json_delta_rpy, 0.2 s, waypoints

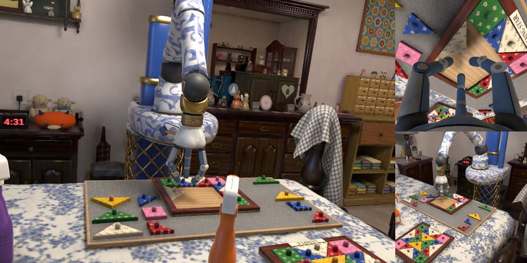R 503 -73 76, 0 0 -100, -18 98 0, 36, tips 0 -26 147, 23 13 146, -22 13 147. Base. Camera 1343 -388 388, -91 36 -20, 35 93 10

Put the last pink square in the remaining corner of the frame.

{"arm": {"position": {"x": 63.5, "y": -80.6, "z": -0.4}, "rotation": {"roll": 0.2, "pitch": -0.5, "yaw": -3.5}, "thumb": {"thumb_x": 0.0, "thumb_y": -0.1, "thumb_z": 0.0}, "index": {"index_x": 0.0, "index_y": 0.1, "index_z": 0.0}, "middle": {"middle_x": -0.2, "middle_y": 0.0, "middle_z": 0.0}}, "base": {"forward": 0.2, "left": -0.1, "turn_left": 0.0}}
